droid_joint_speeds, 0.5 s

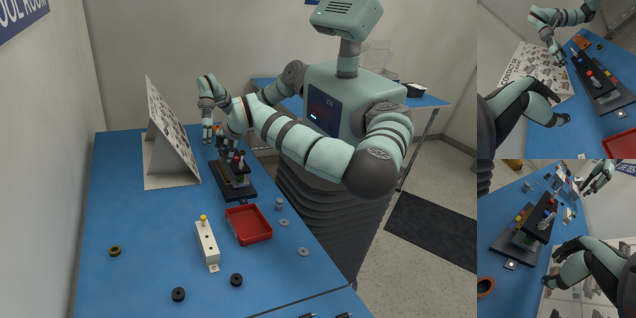R joints 34 37 -3 117 113 -121 14, 447 -194 99, 1 0 -100, 32 95 0, 38, tips 13 14 104, 18 65 106, 3 64 106. L joints 88 63 -64 112 117 -65 10, 468 67 189, 0 -1 -100, -26 97 -1, 15, tips 13 -20 105, 13 -59 105, 5 -36 61. Torso joints 204. Base. Camera 697 722 619, -32 -78 -53, -94 34 7

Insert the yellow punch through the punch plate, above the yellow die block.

[0.00, 0.00, 0.00, 0.00, 0.00, 0.00, 0.00, 0.53, 0.000, 0.000, 0.000, 0.000, 0.000, 0.000, 0.000, 0.000, 0.000, -0.38, 0.01, 0.12, -0.68, 0.31, -0.13, -0.92, 0.82, 0.000, 0.000, 0.000, 0.000, 0.000, 0.000, 0.000, 0.000, 0.000, 0.000, 0.000, 0.000, 0.000]
